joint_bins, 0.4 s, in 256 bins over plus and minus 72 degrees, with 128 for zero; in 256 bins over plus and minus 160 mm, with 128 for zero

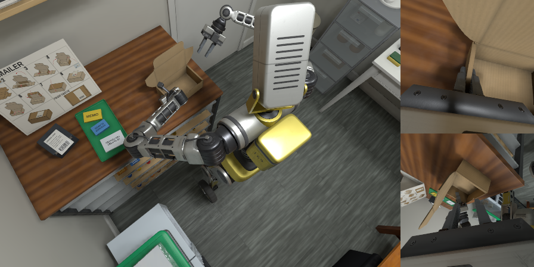R joints 75 39 -73 77 117 -76 68, 509 -102 1038, -11 68 -72, -62 -61 -48, 35. L joints 60 44 -89 114 22 -76 88, 485 166 900, 64 7 -76, 12 -99 0, 9. Torso joints 473. Base. Camera -73 398 1921, 25 -24 -94, -59 -80 5

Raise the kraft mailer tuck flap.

123 120 138 96 155 112 134 81 128 128 128 128 128 128 128 0 128 128 128 128
